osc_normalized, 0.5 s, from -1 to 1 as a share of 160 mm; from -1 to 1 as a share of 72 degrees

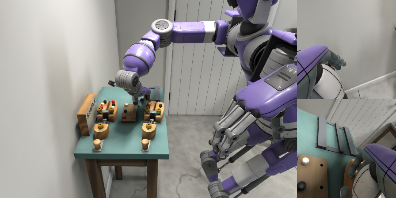R 480 -82 46, -3 -3 -100, -49 -87 4, 13, tips 18 27 106, 17 67 108, 6 43 74, -10 40 66. L 269 441 332, -1 0 -100, -98 -18 0, 96, tips 15 12 123, 21 -106 124, 4 -106 125, -13 -107 122. Base. Camera 438 709 573, 1 -85 -52, -100 -1 0

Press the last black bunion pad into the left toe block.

[0.280, -0.027, -0.055, -0.006, -0.005, 0.504, 0.73, 0.000, 0.000, 0.000, 0.000, 0.000, 0.000, 0.000, 0.000, 0.000, 0.000, 0.000, 0.000, 0.000, 0.000, 0.000, 0.000, 0.000, 0.000, -1.00, 0.000, 0.000, 0.000, 0.000, 0.000, 0.000, 0.000, 0.000, 0.000, 0.000, 0.000, 0.000, 0.000, 0.000, 0.000]
